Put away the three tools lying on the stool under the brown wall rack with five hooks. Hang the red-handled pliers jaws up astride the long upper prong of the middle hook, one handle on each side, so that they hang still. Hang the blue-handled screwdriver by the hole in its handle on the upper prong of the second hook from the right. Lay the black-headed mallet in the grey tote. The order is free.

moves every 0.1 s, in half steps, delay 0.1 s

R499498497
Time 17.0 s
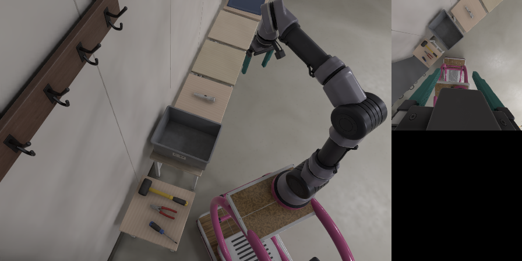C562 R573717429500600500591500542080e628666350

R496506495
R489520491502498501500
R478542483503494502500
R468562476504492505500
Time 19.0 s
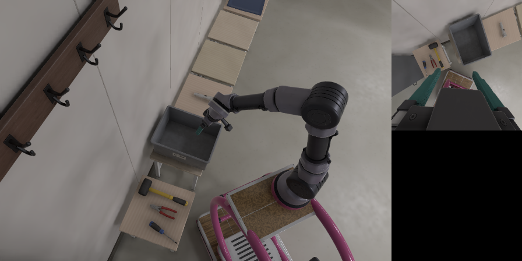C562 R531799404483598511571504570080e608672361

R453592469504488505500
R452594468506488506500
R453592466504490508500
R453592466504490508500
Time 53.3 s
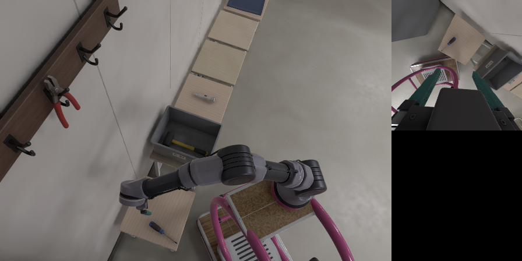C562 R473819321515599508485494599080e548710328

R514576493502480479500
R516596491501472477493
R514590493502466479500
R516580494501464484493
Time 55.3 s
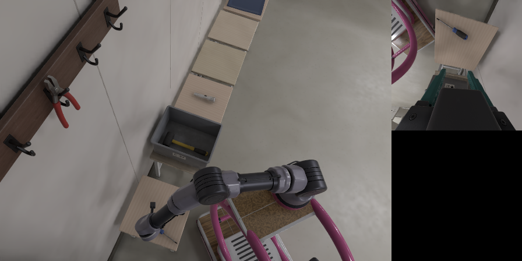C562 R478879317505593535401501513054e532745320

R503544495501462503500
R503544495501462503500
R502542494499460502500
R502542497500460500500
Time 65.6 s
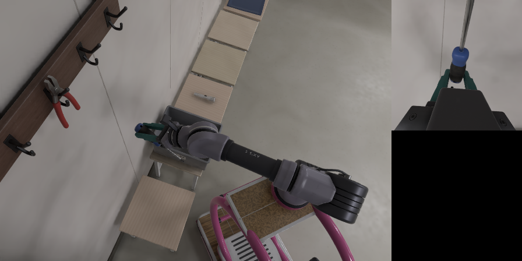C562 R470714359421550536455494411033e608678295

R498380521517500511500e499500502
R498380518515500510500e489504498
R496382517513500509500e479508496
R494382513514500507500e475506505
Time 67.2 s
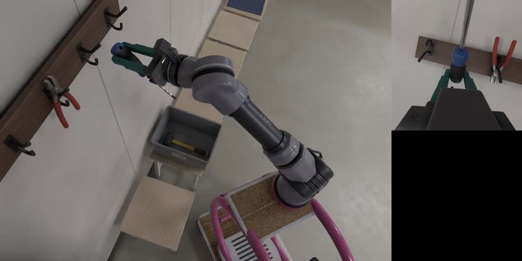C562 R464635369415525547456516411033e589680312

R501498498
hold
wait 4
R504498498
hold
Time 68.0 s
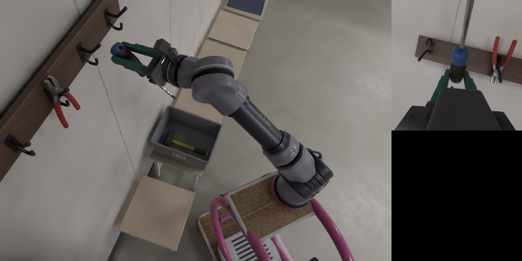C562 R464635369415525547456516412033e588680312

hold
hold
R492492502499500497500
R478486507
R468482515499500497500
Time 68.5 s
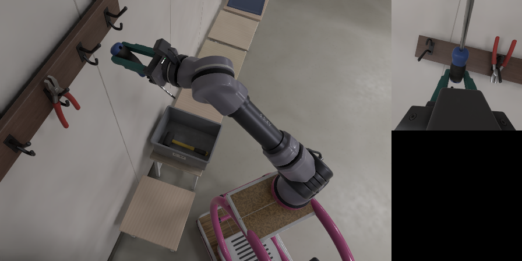C562 R464634368415526547456516412033e587680313

R467484514499498497500
R471498514
R477510509
R486512503
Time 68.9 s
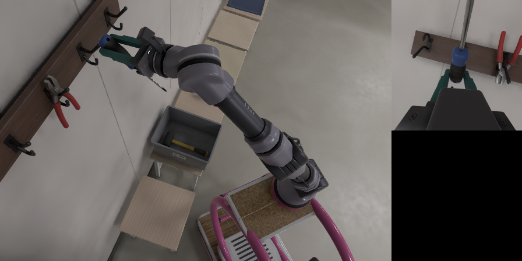C562 R456633372416528546457517411033e576684326

R490514501
R492514502
R492514502
R489516505
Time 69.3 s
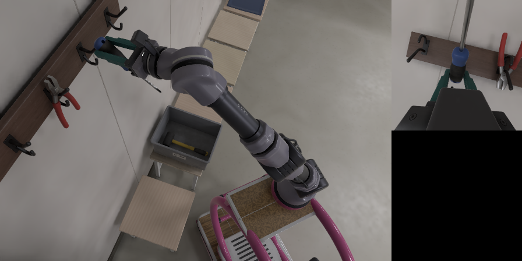C562 R453636373416527546457516411033e575685325

R488516504
R488516504
R491514503
R494508501
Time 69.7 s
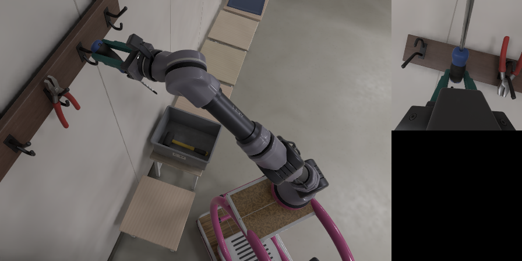C562 R450640374416528546457516411033e574686323

hold
hold
R500502500
R496506502
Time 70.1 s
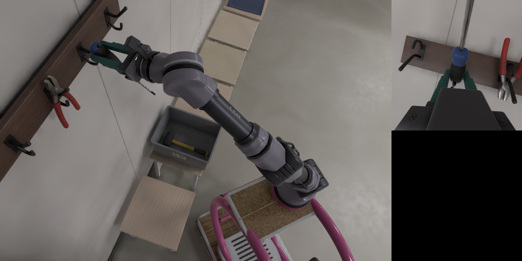C562 R449641374416528546457516411033e573687322

R492510502
R494508501500500500527
R494506501
hold
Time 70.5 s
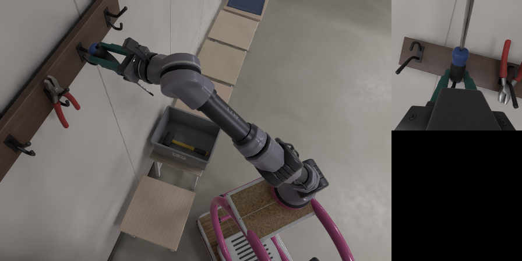C562 R448643375416528546457516411033e573687322

hold
hold
R503498499
R507498497
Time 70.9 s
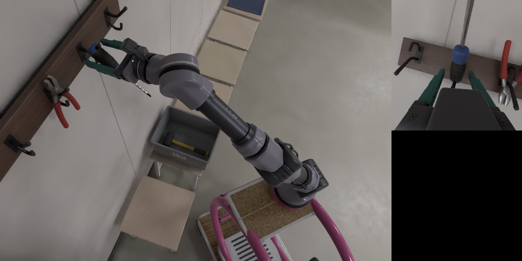C562 R447644375416528546457516411060e572687322

R514494493
R526488486
R547482473
R567480465500500500520
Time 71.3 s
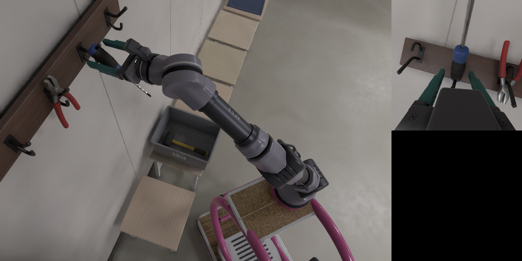C562 R450643374416528546457517411060e575686320

R584480460
R591484462
R588488462
R579490469
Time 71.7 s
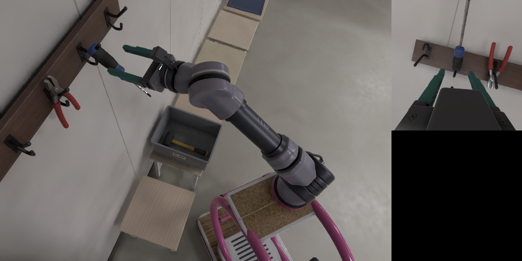C562 R465639366415527546457516411060e592680308

R558494479e559486480
R539496485
R519498493
hold
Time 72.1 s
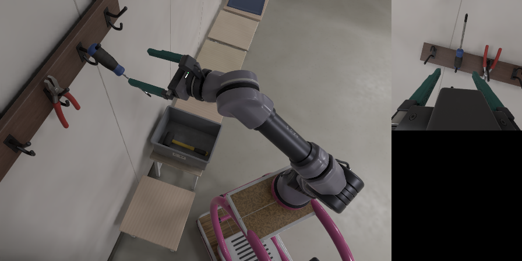C562 R478638361415527546457516411080e605676302

hold
hold
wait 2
R502498497
hold
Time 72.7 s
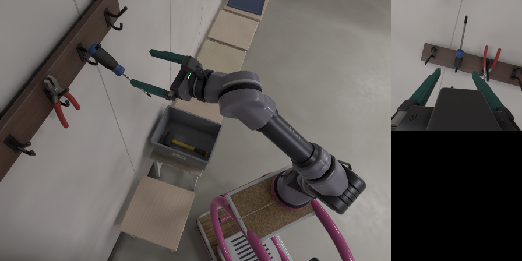C562 R478638361416528546457517411080e606676302

hold
R501498498
hold
hold
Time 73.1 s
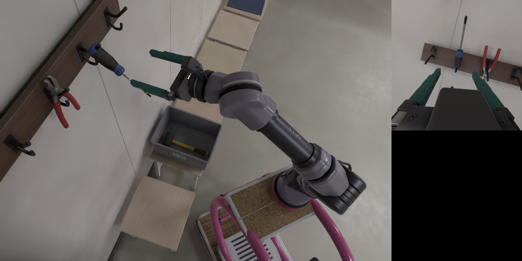C562 R478638361416528546457517411080e606676302

hold
hold
hold
hold
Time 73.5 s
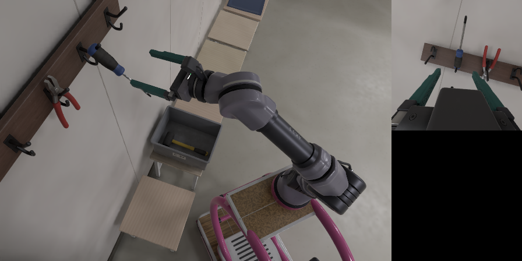C562 R478638361416528546457517411080e606677302

done
